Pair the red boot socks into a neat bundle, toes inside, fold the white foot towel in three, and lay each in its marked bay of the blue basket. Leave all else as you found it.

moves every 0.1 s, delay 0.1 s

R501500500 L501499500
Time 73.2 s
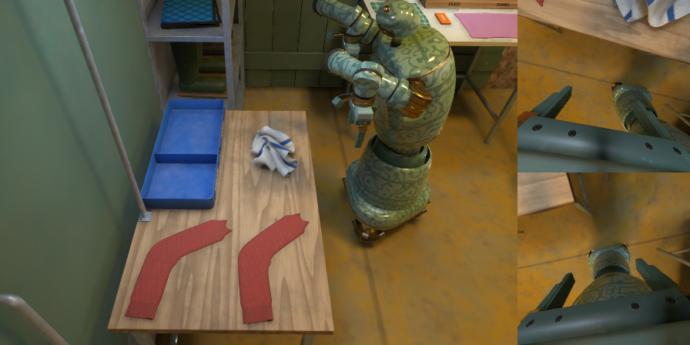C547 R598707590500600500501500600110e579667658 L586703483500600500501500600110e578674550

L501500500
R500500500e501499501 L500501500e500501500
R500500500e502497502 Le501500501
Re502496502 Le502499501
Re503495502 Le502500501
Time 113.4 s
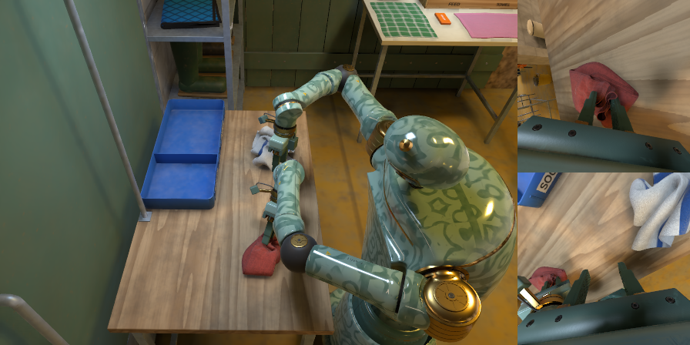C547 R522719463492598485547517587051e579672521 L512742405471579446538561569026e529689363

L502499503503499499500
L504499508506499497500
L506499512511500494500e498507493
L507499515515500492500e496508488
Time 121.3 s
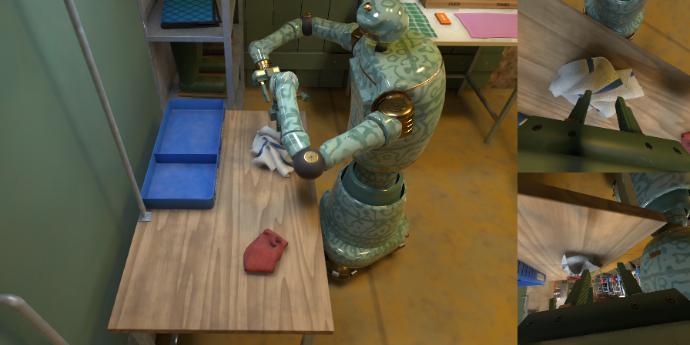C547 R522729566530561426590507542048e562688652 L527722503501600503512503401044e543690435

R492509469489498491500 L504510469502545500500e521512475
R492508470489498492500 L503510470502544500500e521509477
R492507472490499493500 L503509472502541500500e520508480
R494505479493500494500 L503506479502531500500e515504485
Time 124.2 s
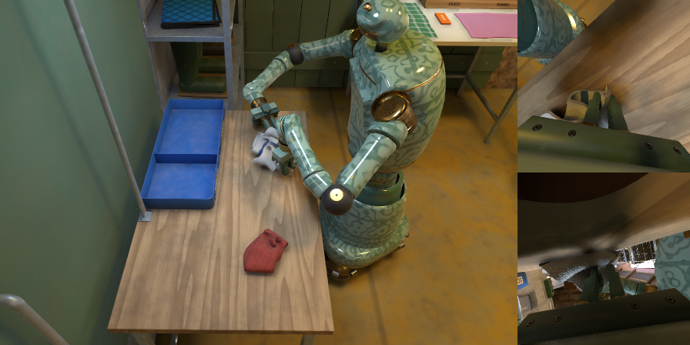C547 R524741528542534416589500545006e549708626 L533747484502600502422502437007e563710420

R500499500500500500495 L507504504499500501500
L506503503499501501500
hold
hold
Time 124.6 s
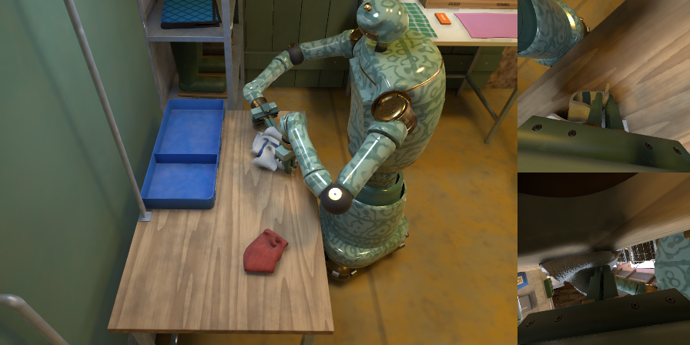C547 R523741528542534416589500545003e549708626 L534747485499600501422500437007e562710420

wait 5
R500500501
hold
R500500500
hold
hold
R497494501502504497500 L498497499501497499500
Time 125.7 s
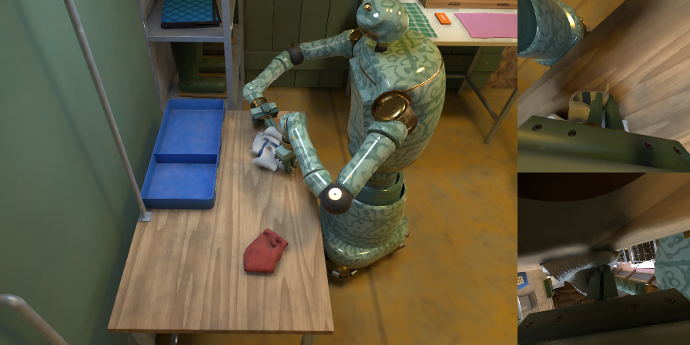C547 R523741528542534416589500545003e549708626 L534747485499600501422500438007e562710420

R494487502503509494500 L493488496503494500500
R489477503505516489500 L485474491506489501500
R485469503506522484500 L478461488508485502500e502481489
R482464504507525482500 L475455487510483502500
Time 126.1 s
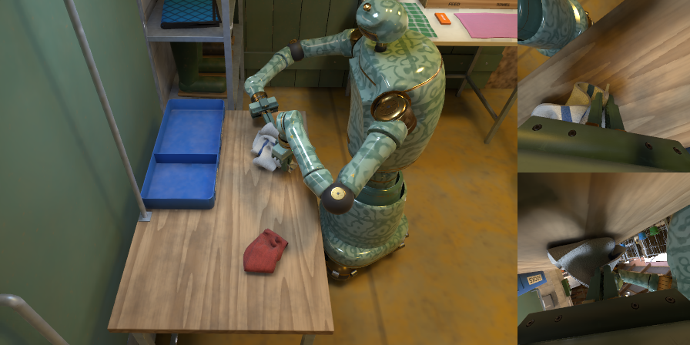C547 R519734529531534411595487528003e550706630 L529740483499600507430504429007e562706418

R481462505508527481500 L474453486510482502500
R480462505508528480500e501463520 L473452485510481502500
R481462504508528480500 L473453485511481502500
R479462504508528480500 L471454484511481502500
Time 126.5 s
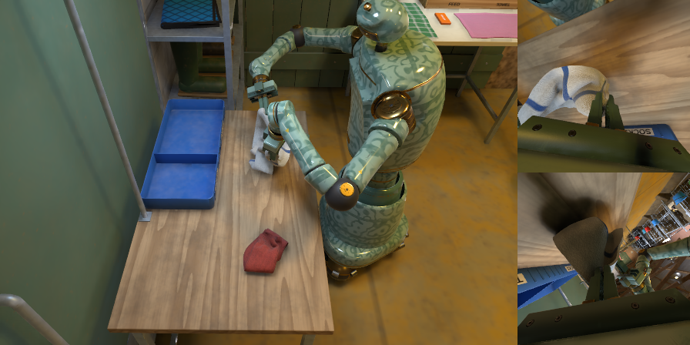C547 R511718531504538408590459487003e552693639 L518719477492597521452515414007e563696413

R477461505509529479500 L469454483511481502500
R474460506509530478500 L466455481511480502500
R474459506509531479500 L465457480511480503500
R472457507510532478500 L463457480511480503500
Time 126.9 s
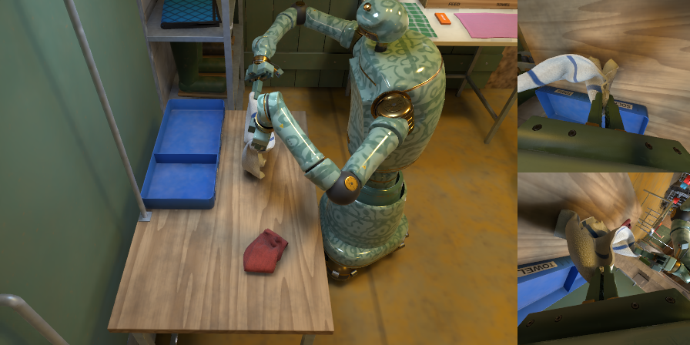C547 R500700534479551416560439448003e551669641 L504700469482592534477530407007e562688412

R472457507510531478500e507432472 L463457480511480503500
R472459507509530479500 L465459481511480503500
R475463506509527481500 L468463482510482503500
R481471504507521486500 L475471486507486502500
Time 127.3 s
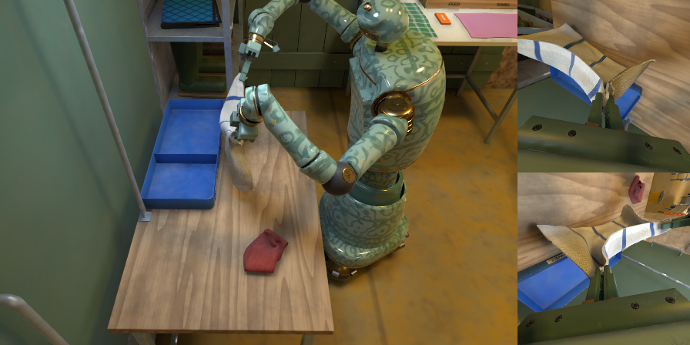C547 R488682537465569436511435425003e553641630 L488682461469585542503545411007e558681414

R488480502504514491500 L484481491504491501500
R495490501502507495500 L492491497502496501500
R500496501501503498500
R501500500
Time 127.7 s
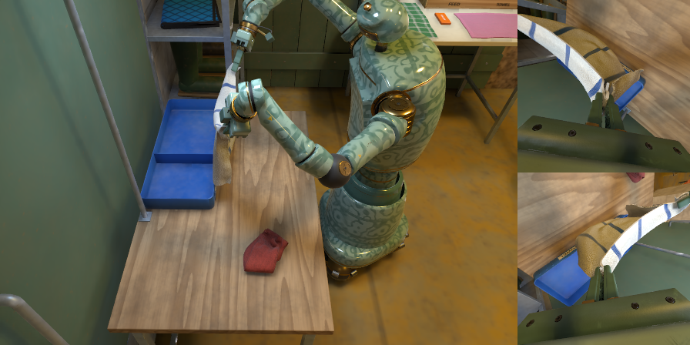C547 R484675538464576446489439421003e554632620 L482675458463582544512551415007e555676417

hold
hold
hold
L501499500500499500500
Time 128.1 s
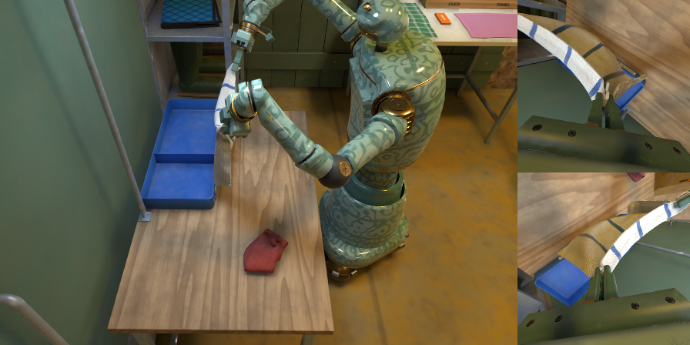C547 R484675538463576446489439421003e554632620 L482675458463582543512551415007e555677417

hold
hold
hold
hold
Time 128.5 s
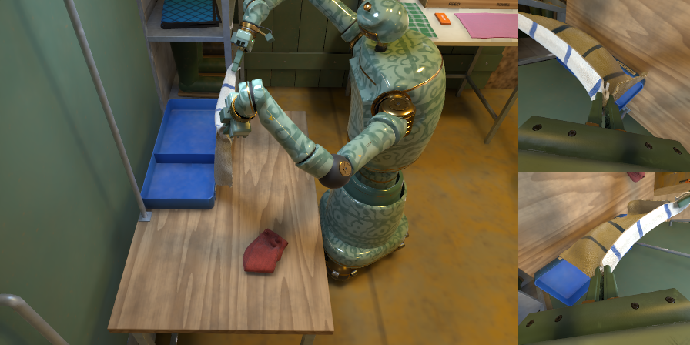C547 R484675538463576446489439421003e554632620 L482675458463582543513551415007e555677417

hold
hold
hold
hold
